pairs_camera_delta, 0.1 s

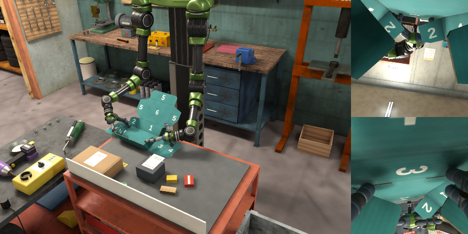R -349 87 2041, 72 69 6, 46 -54 70, 85, tips 0 -51 146, 12 51 146, -12 51 147. L -130 95 1883, -81 -18 56, -57 48 -66, 126, tips 0 99 130, 12 -100 130, -12 -100 130. Base. Camera 1968, -4 -86 -52

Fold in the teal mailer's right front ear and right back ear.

R: position x=+1 y=+7 z=+7 rotation rx=+1.1 ry=-0.2 rz=+0.0 grip=+3 thumb thumb_x=+0 thumb_y=-3 thumb_z=+0 index index_x=+0 index_y=+1 index_z=+0 middle middle_x=+0 middle_y=+0 middle_z=+0 | L: position x=+0 y=+10 z=+4 rotation rx=+0.0 ry=+0.0 rz=-0.1 thumb thumb_x=+0 thumb_y=-3 thumb_z=+2 index index_x=+0 index_y=+1 index_z=+1 middle middle_x=+0 middle_y=+2 middle_z=+1 | base forward=+0 left=+0 turn_left=+0.0
